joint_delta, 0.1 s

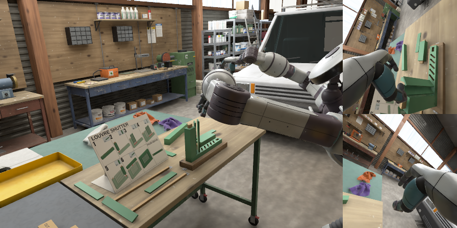R joints 146 87 -88 110 -135 78 -126, 686 -658 425, 39 -30 -87, 70 -52 49, 57, tips 22 19 153, 29 96 155, 6 97 155. L joints 140 24 -95 105 72 -58 17, 737 -134 279, 42 17 -89, -41 91 -2, 29, tips 24 -24 133, 24 -92 135, 9 -54 93. Torso joints 397. Base. Camera 385 1166 708, 36 -89 -30, -93 -36 -6

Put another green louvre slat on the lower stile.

R500500500500500500500499t500500500i500500500m500499500 L503500503500505497498501t500500500i500500500m500500499 B500500500
